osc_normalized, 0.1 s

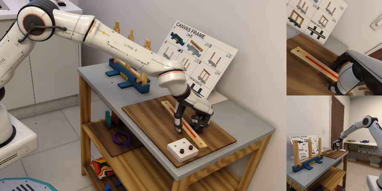R 552 -540 31, 0 0 -100, 88 -47 0, 44, tips 21 34 176, 33 100 178, 9 100 178, -14 57 94, -30 56 85. Base. Camera -251 -862 671, 70 48 -52, 61 -79 10

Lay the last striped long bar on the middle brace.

[0.000, 0.000, 0.000, 0.000, 0.000, 0.000, 0.41, 0.000, 0.026, 0.000, 0.000, -0.025, 0.000, 0.000, -0.025, 0.000, 0.000, 0.000, 0.000, 0.000, 0.000, 0.000, 0.000, 0.000, 0.000]
